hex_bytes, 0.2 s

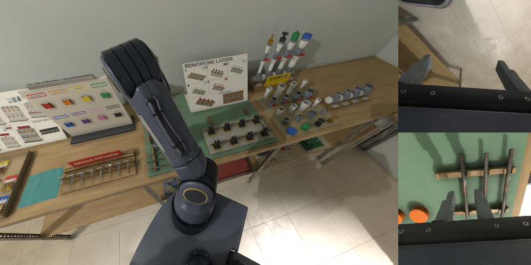R -187 682 386, 0 100 0, 29 0 -96, 32. L -463 482 -263, 0 100 0, -41 0 -91, 110. Base. Head -66 54. Camera 745, 0 81 58, 100 0 0

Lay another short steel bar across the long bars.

7818038F4800800800B647FC7FE801800800800000800800800800800
